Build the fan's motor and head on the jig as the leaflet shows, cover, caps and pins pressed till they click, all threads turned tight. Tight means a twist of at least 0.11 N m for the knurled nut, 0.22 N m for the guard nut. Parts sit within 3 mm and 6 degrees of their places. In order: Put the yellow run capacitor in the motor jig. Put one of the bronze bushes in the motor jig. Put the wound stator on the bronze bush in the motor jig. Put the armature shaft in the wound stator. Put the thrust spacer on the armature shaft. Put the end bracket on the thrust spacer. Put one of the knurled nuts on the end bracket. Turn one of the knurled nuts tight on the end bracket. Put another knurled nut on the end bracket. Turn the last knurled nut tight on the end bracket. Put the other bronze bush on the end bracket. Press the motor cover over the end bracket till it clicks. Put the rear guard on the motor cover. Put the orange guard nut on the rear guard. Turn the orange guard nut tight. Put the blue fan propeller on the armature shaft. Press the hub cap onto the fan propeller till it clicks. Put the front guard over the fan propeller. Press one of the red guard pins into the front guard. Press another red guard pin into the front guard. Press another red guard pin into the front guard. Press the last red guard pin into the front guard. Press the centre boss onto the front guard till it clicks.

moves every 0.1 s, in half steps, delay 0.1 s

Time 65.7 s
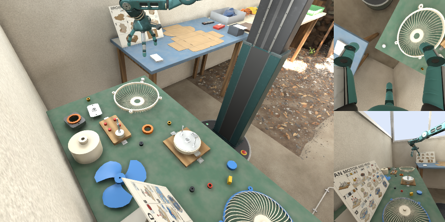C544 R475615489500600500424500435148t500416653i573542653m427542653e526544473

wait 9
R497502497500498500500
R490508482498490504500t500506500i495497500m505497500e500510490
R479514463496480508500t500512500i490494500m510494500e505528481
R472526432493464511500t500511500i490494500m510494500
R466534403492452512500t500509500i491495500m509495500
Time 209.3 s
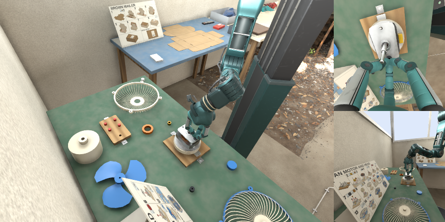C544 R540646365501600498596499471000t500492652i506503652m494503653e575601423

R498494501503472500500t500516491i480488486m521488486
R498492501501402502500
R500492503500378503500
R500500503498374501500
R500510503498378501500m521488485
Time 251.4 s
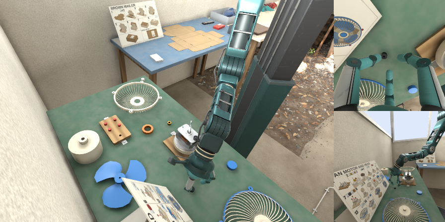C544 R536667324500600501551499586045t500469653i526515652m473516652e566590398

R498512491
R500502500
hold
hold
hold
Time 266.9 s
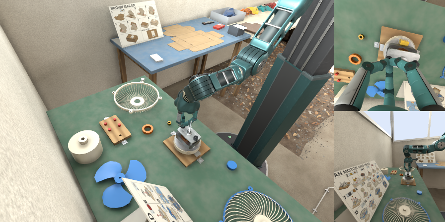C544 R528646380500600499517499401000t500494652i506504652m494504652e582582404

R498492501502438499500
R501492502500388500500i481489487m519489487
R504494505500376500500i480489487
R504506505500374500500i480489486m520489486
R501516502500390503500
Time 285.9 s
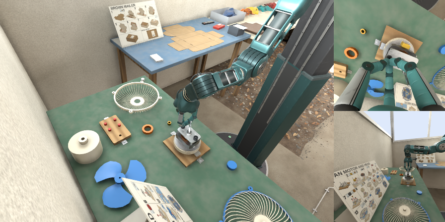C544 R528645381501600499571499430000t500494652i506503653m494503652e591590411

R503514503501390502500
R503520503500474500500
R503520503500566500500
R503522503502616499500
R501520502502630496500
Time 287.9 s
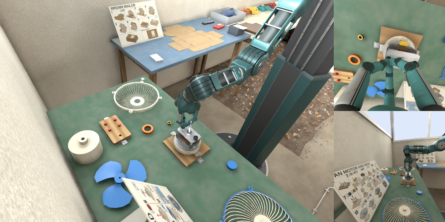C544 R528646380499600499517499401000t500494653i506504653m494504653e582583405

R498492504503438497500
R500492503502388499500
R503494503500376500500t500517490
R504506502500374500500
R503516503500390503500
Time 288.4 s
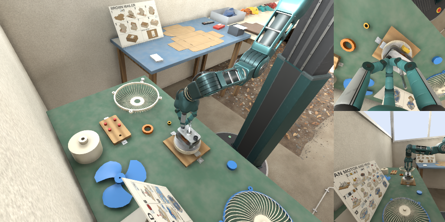C544 R528645381501600500585499447000t500494653i506503653m494504653e593592413

R503520503500474503500
R503522503500566500500
R503522503500616497500
R503522503502628496500
R501518502502630496500
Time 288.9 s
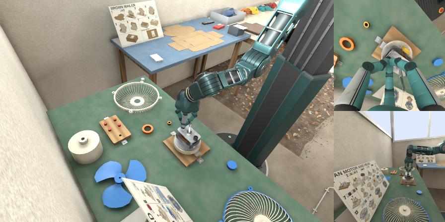C544 R528646381499600498555499417000t500494652i506503652m494504653e589588409

R501514504502622496500t500516491
R499514506503580497500
R501514507505534496500
hold
hold
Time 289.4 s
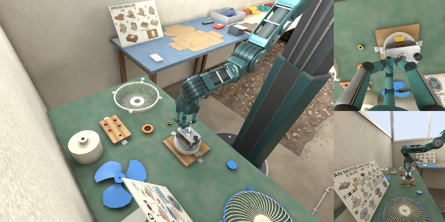C544 R528646380500600499502499400000t500494652i506503653m494504653e579580404

R501502504502452499500
R500494503502402499500
R500492503501378502500
R500494503501374502500
R503506503501374502500
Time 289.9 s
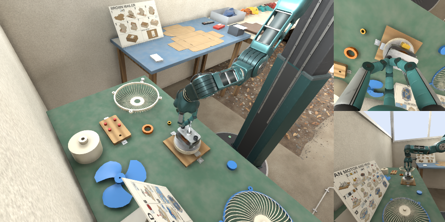C544 R528645381501600499571499430000t500494653i506503653m494504653e591590411

R503514503501392502500
R503520503500474500500
R504522502500564500500
R504522502500616497500
R504520502500630497500
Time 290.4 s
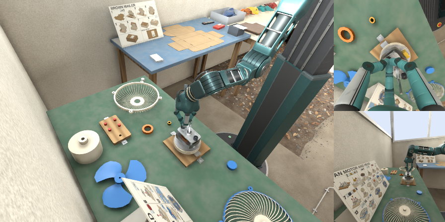C544 R528646381499600499572500431000t500494653i506503653m494504653e591590411

R501514502502630496500
R500508503503614497500
R497500503503530497500
R497492503502438499500
R500492503500386500500
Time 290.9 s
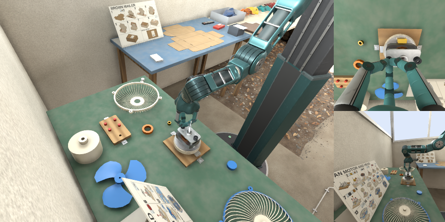C544 R527646380500600499534499406000t500494653i506503653m494504653e585585406

R504496505500376500500
R505506503501374502500
R503514503501390502500
R503520503501474502500
R501522502500564500500
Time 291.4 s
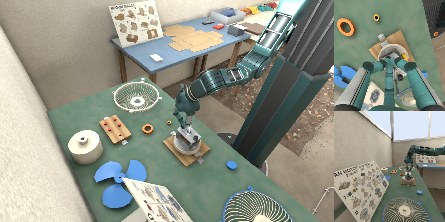C544 R528646381500600499593500463000t500494653i506504653m494504652e596594416

R503522500500616497500
R501520502500628497500
R500514503502630496500
R497506503502614496500
R497498503503530497500
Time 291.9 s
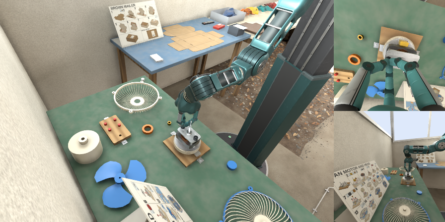C544 R528646380500600498513498401000t500494652i506504653m494503652e582583405

R497492503503438497500t500513493i484491489m516491490
R498492504503388500500t500509496i489494494m510494494
R503496503501376502500i489493493
R505506503498374501500t500510494i488493492m512493492
R503514503500390500500t500512494i486492492m513492492
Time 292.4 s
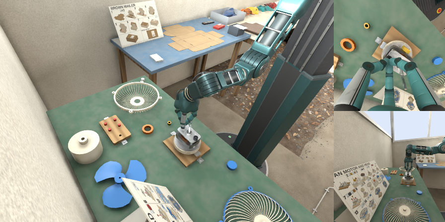C544 R528646381501600499585499447000t500493653i506504653m494504653e593592413

R501520504501474502500t500512493i485491490m514492490
R504522502500566500500t500513493i484491490m515491490
R504522502502616499500i483490488m516490489
R501520502502628496500t500514493i482490488m517490489
R500514503502630496500t500515492i481489487m518489488
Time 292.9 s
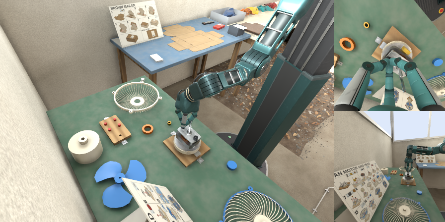C544 R528646381499600499546499411000t500494652i506504653m494504652e588588409

R500506503502614496500t500516491i480488486m519489487
R498498504503530497500i479488485m520488486
R498492504502438499500
R498490504501388502500
R501494504501376502500t500515492i481489487m518490488
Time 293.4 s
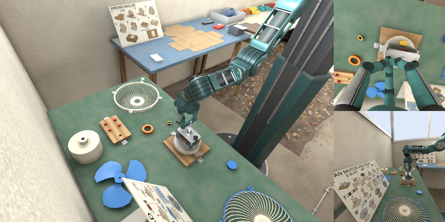C544 R528645381500600499553499415000t500494653i506503653m494503652e588588408

R503506503501374502500t500516491i481489486m519489487
R503516503501390502500t500517490i480488485m520489486
R501520502500474500500
R504520502500564500500i480488486
R504522502500616497500
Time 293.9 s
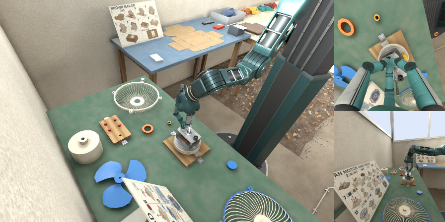C544 R528646381500600499586500449000t500494652i506503653m494504652e594592414

R501520502500630497500
R501518502502630496500t500516491
R500514503503622497500
R499514506503580497500
R501514507503534497500
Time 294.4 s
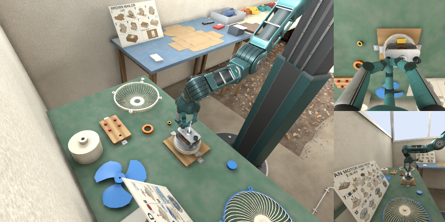C544 R528646380499600499502499400000t500494652i506504653m494504652e580581404

hold
hold
R499502506502452499500
R498494504502402499500
R498492504503378500500
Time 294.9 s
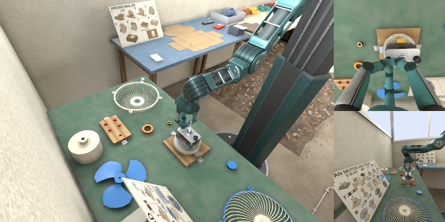C544 R528646381501600498534498406000t500494653i506503653m494504652e585585407

R501494502501376502500
R504504502501374502500
R503514503500390503500
R503520503500474503500
R503520503500566500500
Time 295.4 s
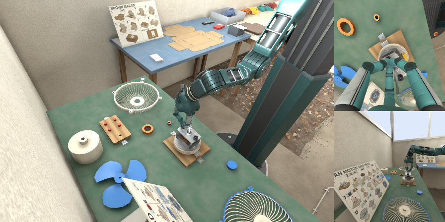C544 R528646381500600499593500464000t500494653i506503653m494504652e596594416

R504522502500616497500
R503520503502628496500
R500514503502630496500
R498508504503614497500
R498500504503532497500
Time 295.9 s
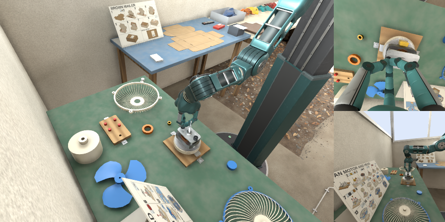C544 R528646380499600498517499402000t500494652i506504653m494504652e582583405

R498492504502438499500
R500492503502386499500
R503494503501376502500
R504506502501374502500
R503516503501390502500
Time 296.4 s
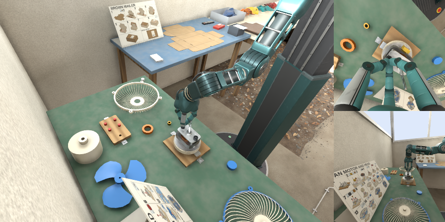C544 R528646381501600500585499447000t500494653i506503653m494504652e593592413

R503520503500474500500
R504520502500566500500
R504522502502616499500
R503520503500628497500
R500514503502630496500
